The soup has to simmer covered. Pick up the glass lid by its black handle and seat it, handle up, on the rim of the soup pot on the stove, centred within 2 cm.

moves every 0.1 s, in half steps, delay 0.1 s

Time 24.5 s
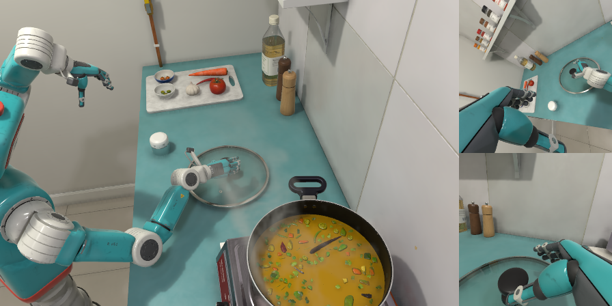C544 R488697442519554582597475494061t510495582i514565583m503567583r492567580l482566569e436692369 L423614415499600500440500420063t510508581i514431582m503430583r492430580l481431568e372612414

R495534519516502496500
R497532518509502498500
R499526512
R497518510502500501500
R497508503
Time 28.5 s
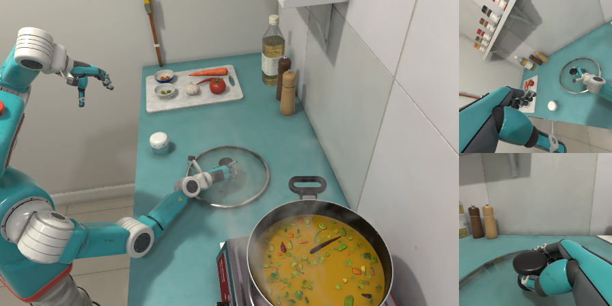C544 R487705447521547586596474491024t510518582i514561584m502542583r492548580l482550572e431693375 L423614415499600500440500420063t510508581i514431582m503430583r492430580l481431568e372612414

Rt501515495i500496500r500498500
Rt501517494i499495501
R497484497t502521492i499493501m501490496r500498500
R497462497r500499500
R499432498501500498500m501489495
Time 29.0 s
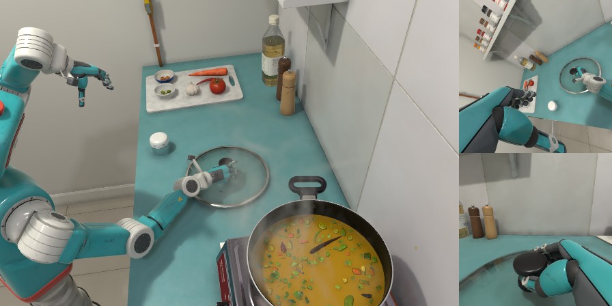C544 R488702447521547586596475491023t509518582i514559585m502542583r492547580l482549572e432693374 L423614415499600500440500420063t510508581i514431582m503430583r492430580l481431568e372612414

R495406495i500495500
R496390491e532476496
R497384487500502500500e535468501
R501384482500504500500e533462507
R505384476500506500500e530456512
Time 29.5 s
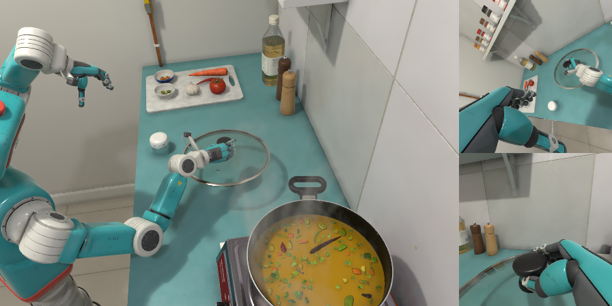C544 R488676444522547585596474489023t509518582i514559585m502541583r492547580l482549572e439687373 L423614415499600500440500420063t510508581i514431582m503430583r492430580l481431568e372612414

R508384473500506500500e529452514
R506384471501506498500e529448516
R508388465501508498500e527444514
R512392456500510500500
R518402443500514500500
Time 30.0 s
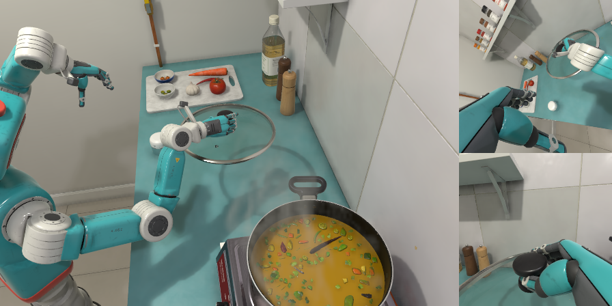C544 R492647436528547584595474483023t509518582i514559585m502541583r492547580l482549572e446674376 L423614415499600500440500420063t510508581i514431582m503430583r492430580l481431568e372612414

R522414429500516500500t504521491i499497500r500501500
R527430418501520498500
R532446409501524498500
R534464401500526500500t503521492r500499500
R535478398500526500500
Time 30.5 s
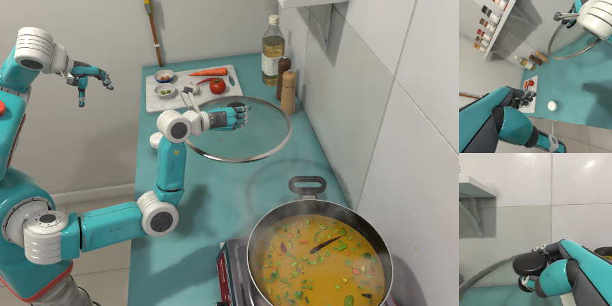C544 R501631414544547577590474465022t510518582i514559585m502541583r492547580l482549572e452665370 L423614414499600500440500420063t510508581i514431582m503430583r492430580l481431568e372612414

R537488396500528500500e518496451
R537494396500528500500
R537498396500528500500
R535500398500528500500
R535498398500530500500
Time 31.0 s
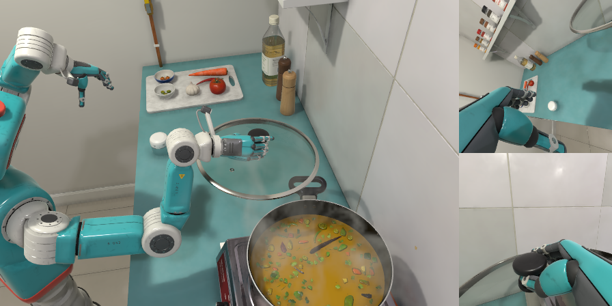C544 R512630386561547564578474444022t509518582i514559585m502541583r492547580l482549572e456666357 L423614414499600500440500420063t510508581i514431582m503430583r492430580l481431568e372612414

R537498396498528499500
R537498396498528499500
R535498396501528498500
R534498399501526498500
R533498403500524500500
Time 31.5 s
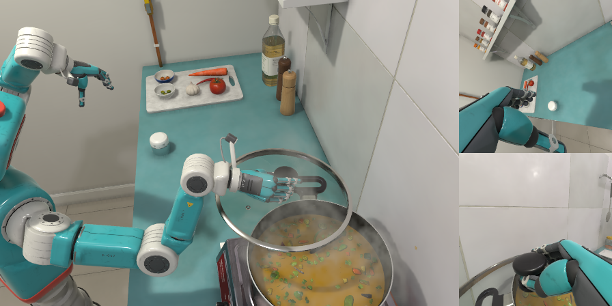C544 R523631359575546546562474426022t509518582i514559585m502541583r492547580l482549572e457664347 L423614414499600500440500420063t510508581i514431582m503430583r492430580l481431568e372612415

R531498411500522500500e502478471
R525498424500518500500e501478475
R519498439500514500500e501478482
R513498454500510500500
R504496470500508500500
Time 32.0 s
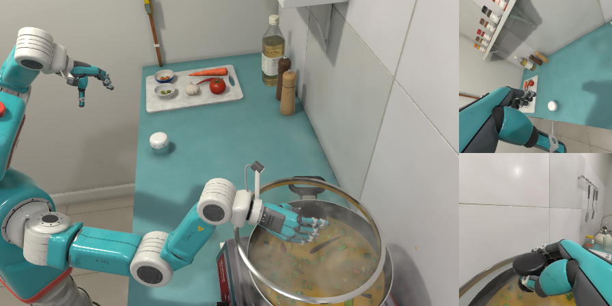C544 R531631340581547535550474417022t509518582i514559585m502541583r492547580l482549572e457659340 L423614414499600500440500420063t510508581i514431582m503430583r492430580l481431568e372612415

R497496487
hold
hold
hold
hold
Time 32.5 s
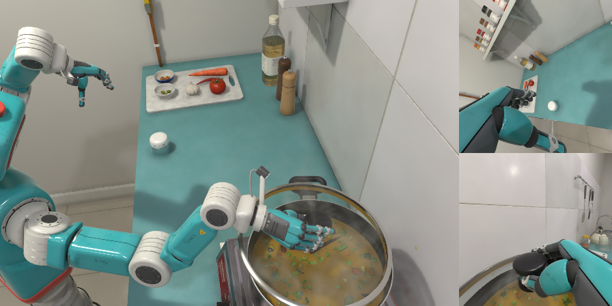C544 R532631338582547533549474416022t510518582i514559585m502541583r492547580l482549572e457659340 L423614415499600500440500420063t510508581i514431582m503430583r492430580l481431568e372612415

R492498500t503520492i498497500r500501500
hold
hold
R494498500
Rr500499500
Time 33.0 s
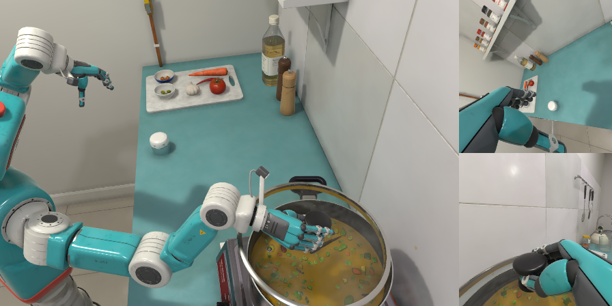C544 R532631339582547533549474417023t510518582i513559585m502541583r492548580l482549572e457659340 L423614415499600500440500420063t510508581i514431582m503430583r492430580l481431568e372612415

hold
R494502498
R501512498504500499500
R505522497507500498500
R509530498509500498500
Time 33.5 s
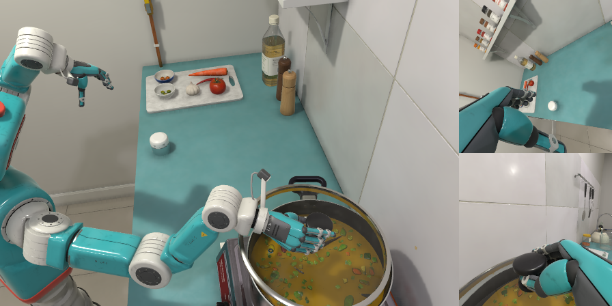C544 R533634338582545534548476416023t510518582i513559585m502541583r492547580l482549572e456661340 L423614415499600500440500420063t510508581i514431582m503430583r492430580l481431568e372612415

R507528498
R503520497502502499500
R499512496t502519493r500501500
R499508496
R499508496
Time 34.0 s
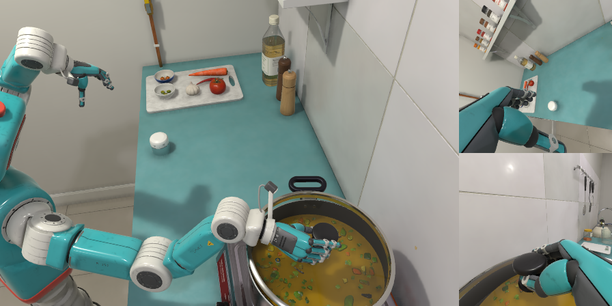C544 R536640338583544535548478415023t509518582i513559585m502541583r492547580l482549572e456663340 L423614415499600500440500420063t510508581i514431582m503430583r492430580l481431568e372612415

R499506496
R495508496t502520493i499498500r500499500
R492510498
R491512502
R491514504
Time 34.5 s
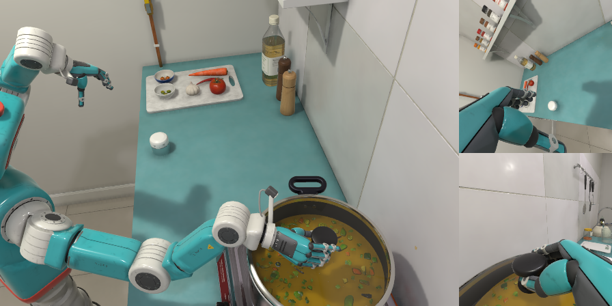C544 R536643338583544535547478415023t509517582i513559585m502540583r492547580l482549572e455665340 L423614415499600500440500420063t510508581i514431582m503430583r492430580l481431568e372612414

R491510502
R492504500
Rt504522492i499499500m501491496r500501500
hold
hold
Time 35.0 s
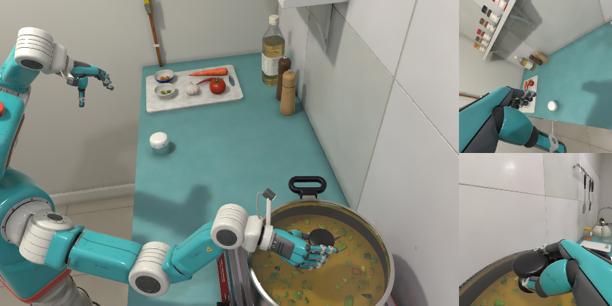C544 R535644338583543535547477415023t508517582i514560585m502541583r492548580l482549572e455667340 L423614415499600500440500420063t510508581i514431582m503430583r492430580l481431568e372612414

R494496498500500500500t504520492i498498500r500499500l499500500
hold
hold
hold
R494496498500500500500
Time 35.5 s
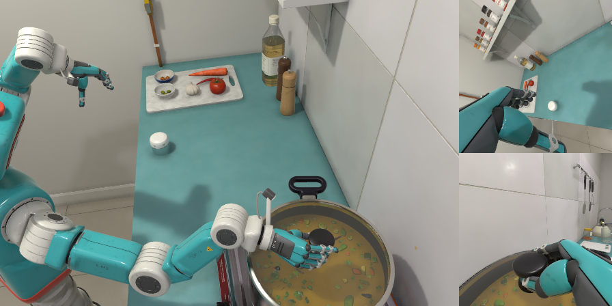C544 R535644338583543535547477415023t508518582i514559585m502541583r492547580l482550572e455667340 L423614415499600500440500420063t510508581i514431582m503430583r492430580l481431568e372612414

hold
Rt505520493
hold
R494498498t504514496i499499500m501493497
Rt501504499m500498499
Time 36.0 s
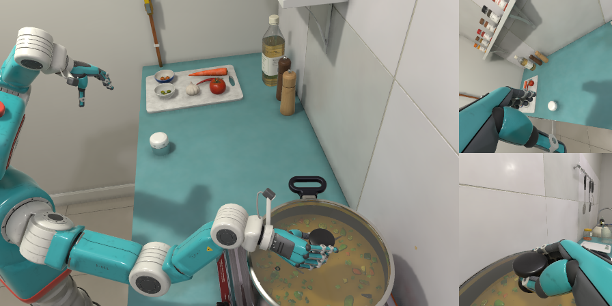C544 R535644338583543534547476415023t509517582i514559585m502541583r492547580l482550572e455667340 L423614415499600500440500420063t510508581i514431582m503430583r492430580l481431568e372612414

Rt500499500i500501500m500501500r500501500l500501500
Rt500497500i500502500m500504500r500504500l500504500
Rt500494500m500507500r500507500l500506500
Rt501484499i500506498m500518499r500513500l500511499
Rt502484499i500507498m501517499
